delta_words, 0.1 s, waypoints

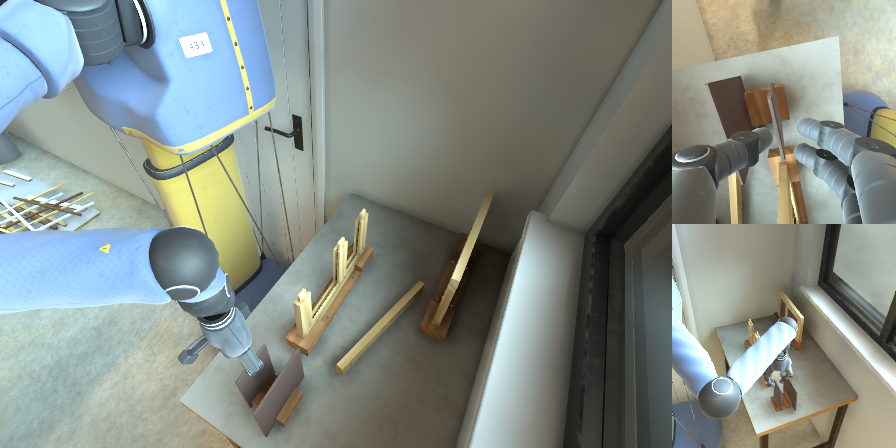R -184 710 307, 2 100 6, -72 -3 69, 23, tips 0 -23 176, 15 22 178, -15 22 178. Base. Camera 929, 1 72 69, 100 -2 0

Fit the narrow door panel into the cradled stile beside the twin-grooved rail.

R right 6 down 18 tipnear 2 ccw 8 tipleft 3 open 1t500500500i500500500m500500500 B500500500
